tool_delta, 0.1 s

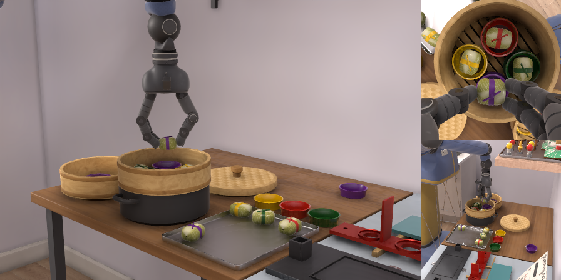R -105 298 1346, 1 100 -1, -100 1 -5, 36, tips 0 -30 176, 15 29 178, -15 28 178. Base. Camera 471, 0 22 98, 100 1 0

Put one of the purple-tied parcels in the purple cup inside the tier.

R482507504500499487485t500504499i500495499m500497499 B500500500
